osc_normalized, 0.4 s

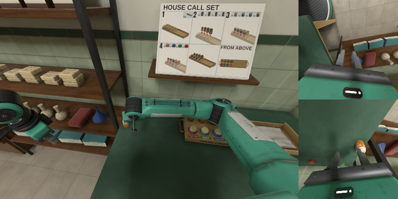R 573 16 899, 43 5 -90, -11 99 1, 57. L 439 340 999, 13 -1 -99, 59 81 7, 24. Base. Head -8 40. Camera 139 -10 1416, 76 -11 -65, -14 -99 0

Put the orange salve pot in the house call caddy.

[0.086, 0.281, -0.009, 0.004, 0.005, 0.075, -0.10, 0.000, 0.002, -0.001, 0.000, 0.000, 0.000, 0.57, 0.000, 0.000, 0.000, 0.000, 0.000]
